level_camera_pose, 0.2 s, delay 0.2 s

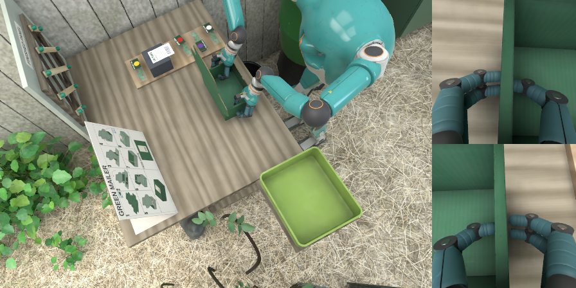R -130 1233 886, -50 83 -23, -44 -2 90, 18, tips 0 -20 129, 12 15 130, -12 15 130. L -34 1236 675, -50 83 -23, -43 -1 90, 4, tips 0 11 128, 12 -10 130, -12 -10 130. Base. Camera 1254, -10 92 39, 99 11 0
R467808471450583477456498590018t500500500i500500500m500500500 L492809419450583477457499590004t500500500i500500500m500500500 B500500500

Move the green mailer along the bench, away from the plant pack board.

R467809471450584477456498590012t500503500i500499500m500499500 L491810418448582476457499590000t500492495i500508496m500507497
